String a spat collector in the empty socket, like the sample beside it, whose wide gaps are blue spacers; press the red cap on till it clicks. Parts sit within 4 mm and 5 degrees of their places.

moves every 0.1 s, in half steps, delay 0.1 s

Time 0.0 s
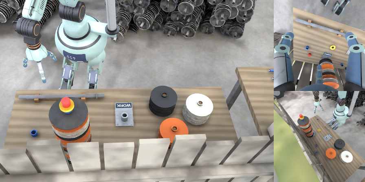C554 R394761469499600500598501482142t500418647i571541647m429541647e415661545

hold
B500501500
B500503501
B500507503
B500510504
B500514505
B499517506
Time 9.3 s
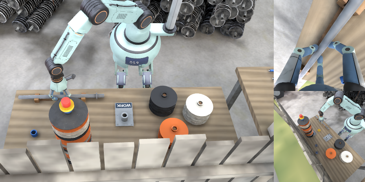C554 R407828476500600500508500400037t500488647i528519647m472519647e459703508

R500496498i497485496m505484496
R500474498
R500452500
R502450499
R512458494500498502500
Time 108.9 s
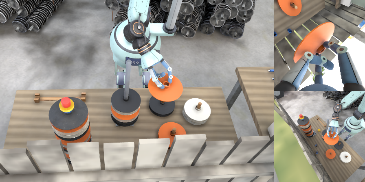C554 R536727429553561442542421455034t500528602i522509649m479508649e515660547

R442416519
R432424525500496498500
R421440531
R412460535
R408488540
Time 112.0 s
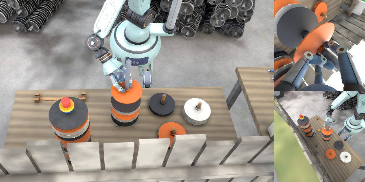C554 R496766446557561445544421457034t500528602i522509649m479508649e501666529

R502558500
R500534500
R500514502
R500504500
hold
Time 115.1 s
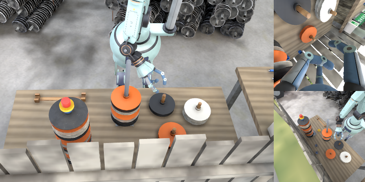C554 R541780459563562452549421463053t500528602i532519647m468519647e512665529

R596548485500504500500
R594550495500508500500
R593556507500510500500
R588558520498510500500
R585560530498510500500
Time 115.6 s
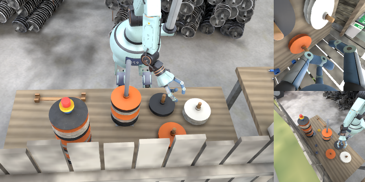C554 R567793457560562450547421460053t500528602i532519647m468519647e522673516

R580560535500508500500
R579564531500508500500
R574564519500506500500
R557554501500504500500
R541540483
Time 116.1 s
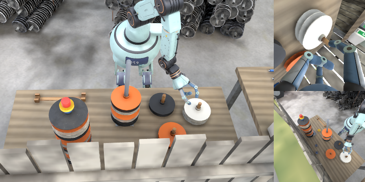C554 R590811464556562445544421457053t500528602i532519647m468519647e543686505

R528530478
R521524480
R513514489
R505506495
R502502499
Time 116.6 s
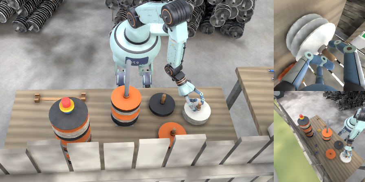C554 R597818460556562445544421457053t500528602i532519647m468519647e550694501

hold
hold
hold
Ri491495500m509495500
Ri494496502m506496502
Ri493496502m506496502
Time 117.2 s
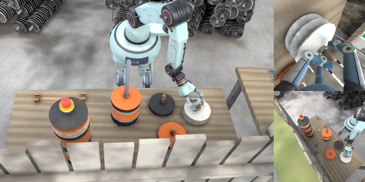C554 R598819460556562445544421457047t500528602i528517647m472517647e550694501

Ri492495500m507496501
Ri490494498m509495499
Ri490494498m510494498
Ri489494497m511494497
hold
Ri489496497m510496497
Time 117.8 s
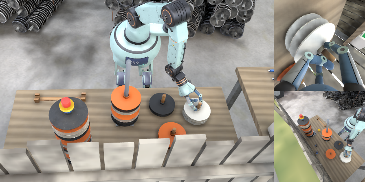C554 R598818460556561445543421457035t500528602i521510649m478511649e550694501

Rm510497497
Ri490497497
hold
R500498500
R500474500
R500444500
R500422500
R498418500
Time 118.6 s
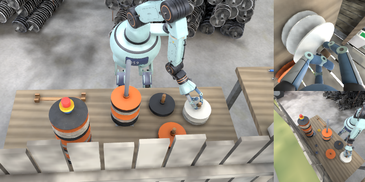C554 R598812460556561445543421457034t500528602i521509649m478510649e547689505

R492434498
R482454496
R461452489
R441438482
R429426477
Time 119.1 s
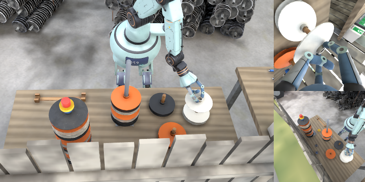C554 R593795458556562445544421457034t500528603i521509649m478510649e537675516

R429422477
R434418474500498500500
R438418473
R442416474
R446418475
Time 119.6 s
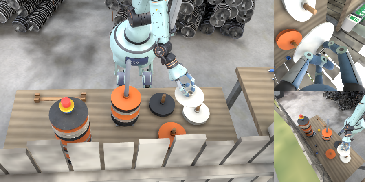C554 R574773452556561445544421457034t500528602i521509649m478510649e521664533

R449418474502500499500
R447416473502498499500
R445412473
R446412475
R444410475
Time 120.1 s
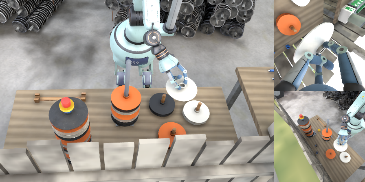C554 R559750445557561445544421457034t500528602i521509649m478510649e516659548

R442410474
R442410476
R439412478
R437414481
R432416484
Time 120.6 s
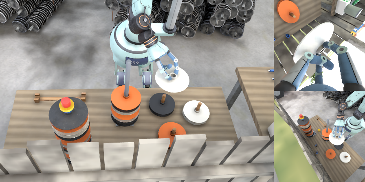C554 R542725438557562445544421457034t500528603i521508649m478510649e516658554

R422424490
R417432497
R408448507
R399468518
R397492527
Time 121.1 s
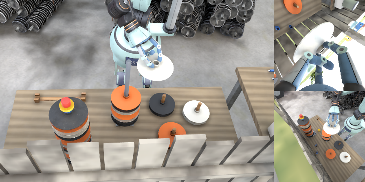C554 R520705437556562445544421457034t500528602i521508649m478510649e517659552

R404508535500502500500
R425516532
R450518521
R473514512500500502500
R486508505
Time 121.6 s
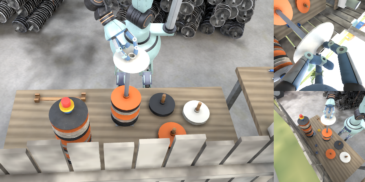C554 R498706445556562445544421456034t500528602i521508649m478510649e515659549

R495502503
hold
hold
hold
R501512502
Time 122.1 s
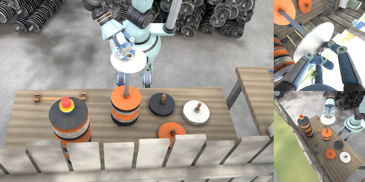C554 R496707446556562445544422456034t500528602i521508649m478510649e515659548

R501526504
R499530504
R500534502
R500552500
R500572500
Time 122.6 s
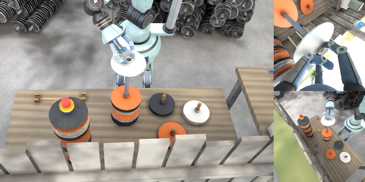C554 R496715447556562445544422456034t500528602i521508649m478510649e515659548

R500592500
R500602500
R500606500
R498606500500502500500
R500606500
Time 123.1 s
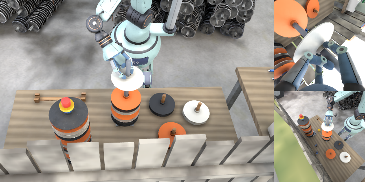C554 R496741447556562445544422456034t500528602i521508649m478510649e510661542

R500604500
R500600500
R500592500
R500566500
R500540502
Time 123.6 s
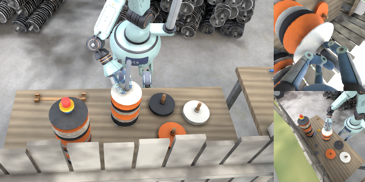C554 R496768447556562445544421456034t500528602i521508649m478509649e501667528

R500518502
R500504500
hold
hold
Ri509505500m491505500
Ri507504500m492505500
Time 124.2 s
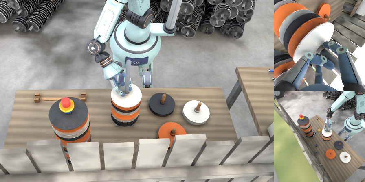C554 R496772447556562445544422456034t500528602i521509649m478510649e499668525

Ri507504499m492504499
Ri507505499m492505499
Ri506506499m496504499
Ri504505499m498504499
hold
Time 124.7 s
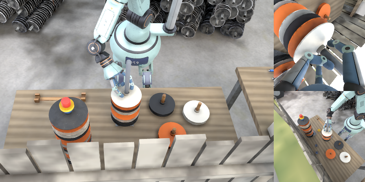C554 R496772447556562445544422456051t500528602i532517648m467517648e499668525

hold
hold
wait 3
R481490518
R464478539
R467472554
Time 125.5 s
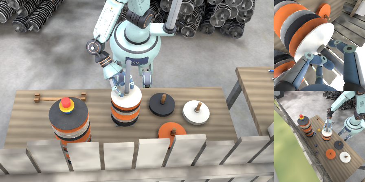C554 R494771448556562445544422456053t500528603i533518647m467519647e499668526

R484472560500498500500
R515476557502496500500
R548484550504494501500
R579496533
R597504514500498500500
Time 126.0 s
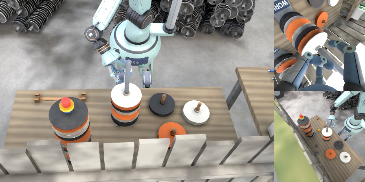C554 R495765463556563447545422456053t500528602i533518647m467519647e505663537

R604512495500502500500
R601518480500506502500
R595524464500512500500
R587532452500518498500
R579542444504520499500
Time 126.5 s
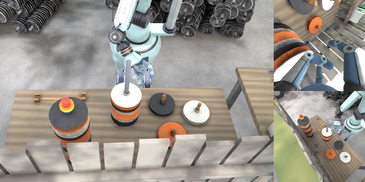C554 R522768460554563444544422455053t500528602i533518647m467519647e513661543

R572548439508522500500
R565556439511522498500
R560564444511520498500
R559574448513520499500
R556578452513516499500
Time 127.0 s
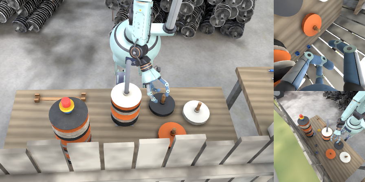C554 R541782445543567440533426441053t500528602i533518647m467519647e515666528

R552584455509512498500
R547588458504510499500
R540590460500506500500
R533592463494502501500
R520586468483496504500
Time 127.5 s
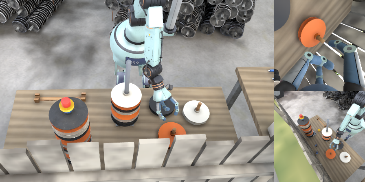C554 R555805433538571440526430433053t500528602i533518647m467519647e524681505

R508570473474492504500
R505550477479492503500
R507532477487496503500
R512524476494498501500
R513520478
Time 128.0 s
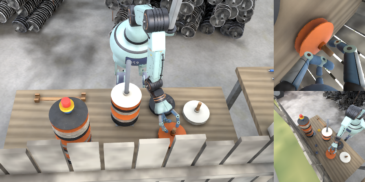C554 R559821425539562432531422446053t500528602i533518647m467519647e528699490

R508514485
R504508493
hold
hold
hold
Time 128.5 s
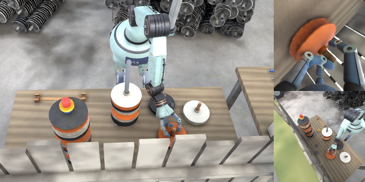C554 R561825422540561432531421447053t500528602i533518647m467519647e530703487

hold
Ri492496499m509496499
Ri493497502m507497502
Ri494497502m506497502
Ri493496501m507496501
Ri491494499m509494499
Ri490494498m510494498
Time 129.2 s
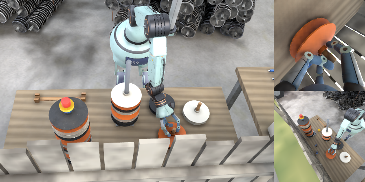C554 R561825422540561432531421447042t500528602i525515649m475515649e530703487

Ri489494498m510494498
Ri489495497m511495497
R500502500
hold
hold
R500476500
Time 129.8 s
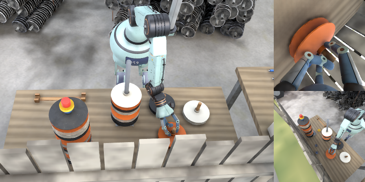C554 R561824422540561432531421447035t500528602i522511649m478511649e530702488

R500446500
R500426500
R500418502
R495414503500498500500
R488414506
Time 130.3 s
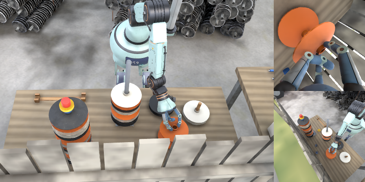C554 R561808422540561432531421447034t500528602i522509649m479509649e528691496

R479408510500498500500
R472406514500496500500
R468404513500496500500
R467402511500496500500
R467402509500494500500
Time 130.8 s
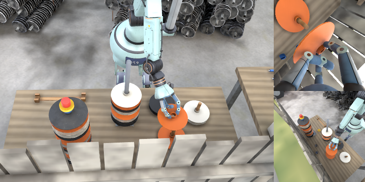C554 R554782425541561433533421448034t500528602i522509649m479509649e521674514

R467404509
R468404507502496499500
R470406507502494499500
R470404505
R468404505500496500500
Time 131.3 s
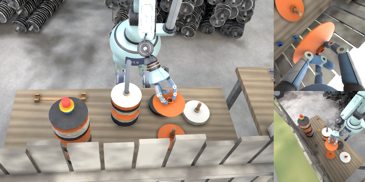C554 R544755427544561435535421449034t500528602i522509649m479508649e516663535

R466404504500494500500
R464406506502494500500
R462406505502494500500
R460404505500494500500
R455408506500494500500
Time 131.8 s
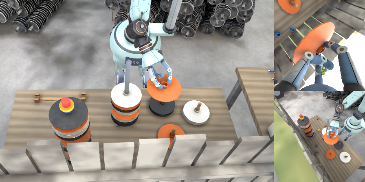C554 R535728429547562437537421451034t500528602i522509649m479508649e515659548

R448412511500494500500
R441416515500492500500
R434426520500492500500
R421446529498492500500
R413466537498490500500
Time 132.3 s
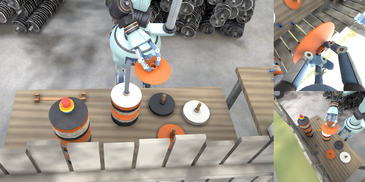C554 R518706434551562440541421453034t500528602i522509649m479508649e516659552

R414492544500490500500
R418514545500492500500
R438518535
R457518525500496500500
R478514513500496500500
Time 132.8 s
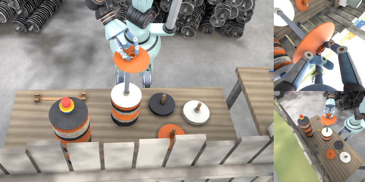C554 R498706445555562444544421456034t500528602i522509649m479508649e516659550

R488508506
hold
hold
hold
R500512500
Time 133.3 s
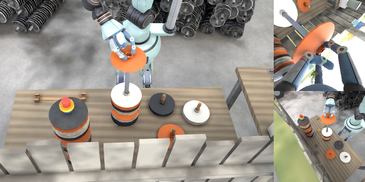C554 R496707446556562444544421457034t500528602i522509649m479508649e515659549

R500524500
R500528500
R498530500
R500544500
R500562500
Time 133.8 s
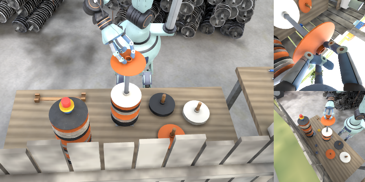C554 R496714446556562444544421457034t500528602i522509649m479508649e514659548

R500580500
R500594500
R502598500
R500600500
R500600500
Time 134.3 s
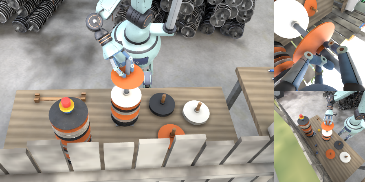C554 R496738446556562445544421457034t500528602i522509649m479508649e511661542

R500598500500502500500
R500592500
R500582502
R500558502
R500536500
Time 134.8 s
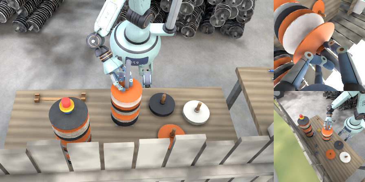C554 R496763446556561444544421457034t500528602i522509649m479508649e503665531

R502516500
hold
hold
R500500500
Ri509505500m491505500
Ri508505500m493504500
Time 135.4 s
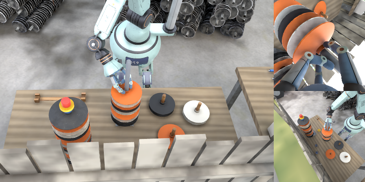C554 R496766446556562444544421457034t500528602i522509649m478508649e501667529

Ri508505500m493504499
Ri507506499m493505499
Rm494506499
Ri502504498m496505499
Rm499503499
